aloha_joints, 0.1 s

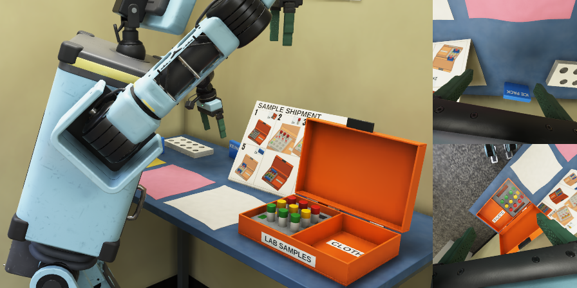R joints 152 9 -89 62 -53 115 -118, 429 -45 533, 0 0 -100, 0 100 0, 110. L joints 94 100 -78 121 80 -75 43, 360 523 155, 24 9 -97, -35 94 0, 110. Torso joints 466. Base. Camera 93 -1263 636, 15 95 -28, 99 -15 2
[1.633, 1.751, -1.368, 2.109, 1.403, -1.309, 0.754, 1.00, 2.659, 0.156, -1.552, 1.089, -0.921, 2.006, -2.051, 1.00, 0.466, 0.000, 0.000, 0.000]

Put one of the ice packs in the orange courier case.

[1.638, 1.684, -1.382, 1.922, 1.421, -1.295, 0.632, 1.00, 2.651, 0.157, -1.555, 1.091, -0.923, 2.001, -2.053, 1.00, 0.468, 0.000, 0.000, 0.000]
